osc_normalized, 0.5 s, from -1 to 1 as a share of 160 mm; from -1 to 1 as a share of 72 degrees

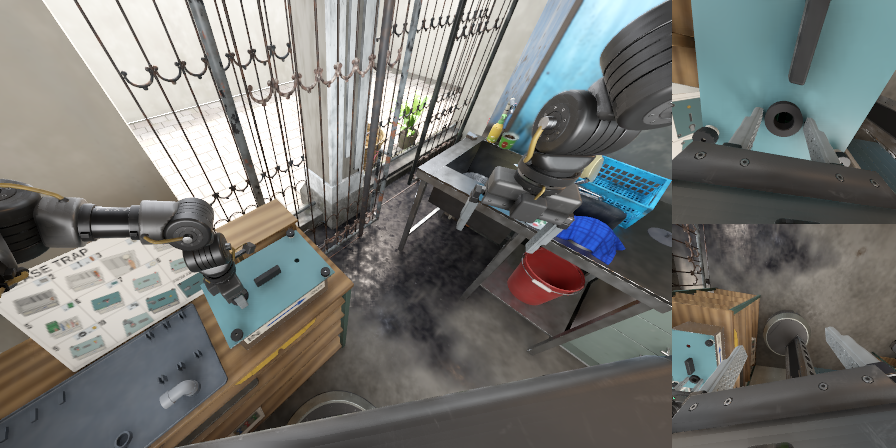R 358 -350 431, 0 0 -100, -58 -81 0, 110. L 452 216 151, 0 0 -100, -86 -52 0, 58. Base. Camera 128 -12 768, 66 -10 -74, -15 -99 0

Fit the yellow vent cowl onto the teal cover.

[0.000, 0.000, 0.000, 0.000, 0.000, 0.000, -1.00, -0.121, 0.265, 0.223, 0.000, -0.002, 0.089, 0.26, 0.000, 0.000, 0.000]
